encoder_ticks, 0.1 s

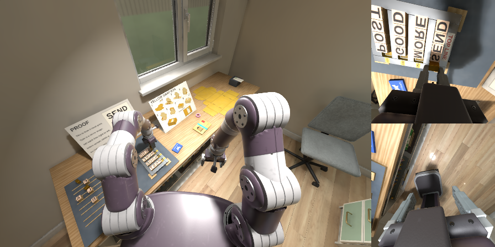R joints -15 23 11 132 0 13 15, 330 -117 179, 0 0 -100, 0 -100 0, 94. L joints 13 40 44 63 0 33 127, 487 288 69, -1 -1 -100, 64 77 -1, 24. Torso joints 757. Base. Camera 22 7 852, 67 5 -74, 8 -100 0
1878,2312,2173,3554,2047,2201,2219,94,2197,2506,2547,2770,2052,2422,3488,24,757,0,0,2048

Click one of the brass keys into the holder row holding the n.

1878,2313,2173,3554,2047,2201,2219,94,2199,2505,2549,2771,2052,2420,3487,12,757,0,0,2048
